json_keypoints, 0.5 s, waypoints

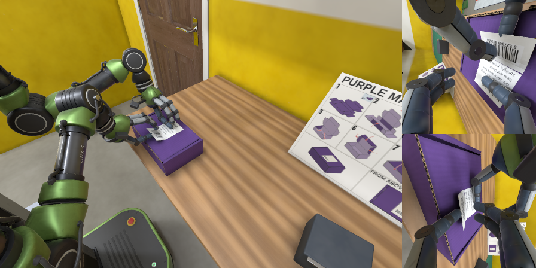R 391 25 928, 82 -1 -57, 57 -1 82, 22, tips 0 -22 146, 12 17 147, -12 16 147. L 466 9 934, 10 -84 -53, -7 53 -85, 47, tips 0 32 145, 12 -32 146, -12 -33 147. Base. Camera 247 -448 1371, 42 56 -71, 78 -63 -3
{"right": {"points": [292.4, 26.4, 995.9, 379.1, 25.3, 910.4, 402.9, 24.9, 944.7], "thumb": [0.0, -22.3, 146.1], "index": [11.5, 16.6, 146.7], "middle": [-11.5, 16.3, 146.5]}, "left": {"points": [453.4, 110.2, 997.3, 463.2, 26.8, 905.3, 468.0, -8.4, 962.1], "thumb": [0.0, 31.6, 145.5], "index": [11.5, -32.4, 146.4], "middle": [-11.5, -32.6, 146.8]}, "base": [0.0, 0.0, 0.000]}

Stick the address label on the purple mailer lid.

{"right": {"points": [259.5, -26.2, 1013.3, 348.4, -27.0, 930.7, 368.6, -27.4, 960.3], "thumb": [0.0, -15.4, 143.6], "index": [11.5, 15.9, 146.3], "middle": [-11.5, 16.7, 146.6]}, "left": {"points": [454.4, 110.3, 993.8, 464.0, 30.6, 895.5, 469.6, -12.4, 965.3], "thumb": [0.0, 46.1, 145.4], "index": [11.5, -32.8, 146.4], "middle": [-11.5, -33.5, 146.9]}, "base": [0.1, -0.1, -0.001]}
